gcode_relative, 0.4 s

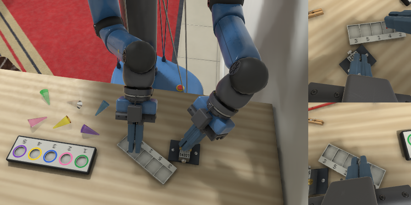R 568 -315 42, 58 -37 -73, -54 -84 0, 6. L 625 -199 55, 3 -58 -82, -100 -6 0, 2. Camera 840 -395 635, -51 25 -82, 45 89 0

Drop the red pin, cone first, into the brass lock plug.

T1 G91 G1 X0.0 Y-0.6 Z-14.4 A0.0 B0.1 C-3.5 S8.0
T2 G91 G1 X0.1 Y1.0 Z-3.2 A0.0 B0.0 C0.0 S5.3
